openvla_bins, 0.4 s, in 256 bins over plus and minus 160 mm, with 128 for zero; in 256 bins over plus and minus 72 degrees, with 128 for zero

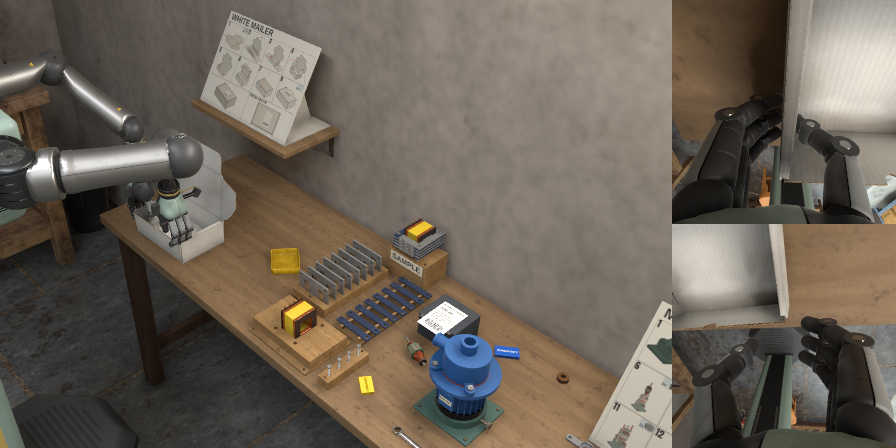R -467 30 2086, -7 78 63, 70 49 -53, 49, tips 0 -38 145, 23 28 147, 0 28 147, -23 24 147. L -601 -20 2296, -2 82 58, 71 42 -57, 6, tips 0 15 142, 23 -10 147, 0 -9 148, -23 -9 147. Base. Camera 2160, 2 -81 -58

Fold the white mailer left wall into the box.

136 117 147 127 131 123 101 128 128 128 128 128 128 128 128 128 128 133 127 128 112 117 128 128 128 28 128 133 128 128 123 127 128 123 127 128 123 127 128 128 128
